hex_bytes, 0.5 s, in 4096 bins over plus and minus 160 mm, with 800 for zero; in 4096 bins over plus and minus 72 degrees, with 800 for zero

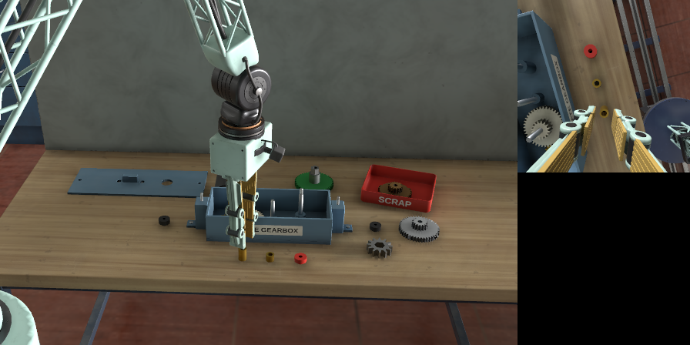R -30 812 1160, 0 100 1, -43 0 -90, 31. Base. Camera 884, 0 50 87, 100 -1 0

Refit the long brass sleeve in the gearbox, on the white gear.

8028148558047F9801D2B800800800
